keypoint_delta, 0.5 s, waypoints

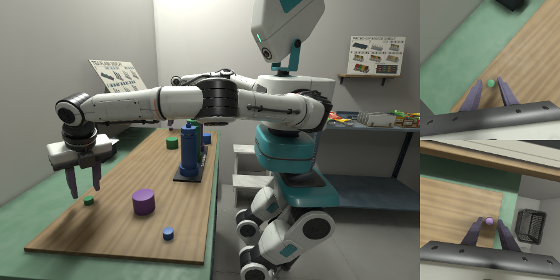R -241 335 1247, -17 98 0, 2 0 100, 45. L -348 334 502, -24 94 24, 71 0 70, 45. Base. Camera 394, 1 33 94, 100 -2 0

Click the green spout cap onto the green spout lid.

R500500500 L501529501499501500499501500 B500500500
